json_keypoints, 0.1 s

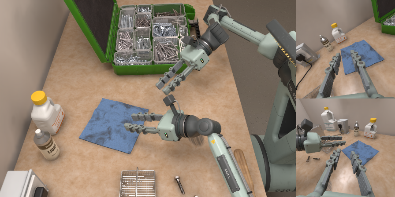R 549 -29 1023, 72 56 -40, 47 -83 -31, 33. L 649 83 981, 85 -36 -38, -44 -89 -14, 34. Camera 568 570 1669, 4 -65 -76, -100 -1 -5
{"right": {"points": [461.9, -96.5, 1071.5, 536.3, -7.1, 1031.4, 561.2, -51.4, 1014.6]}, "left": {"points": [546.5, 126.0, 1026.0, 637.0, 58.8, 977.0, 660.5, 106.5, 984.5]}}

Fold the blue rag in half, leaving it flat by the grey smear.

{"right": {"points": [473.8, -84.4, 1059.0, 554.8, -8.4, 1006.2, 574.3, -56.7, 993.8]}, "left": {"points": [559.4, 140.1, 1024.0, 640.8, 68.7, 965.7, 667.8, 114.7, 971.8]}}
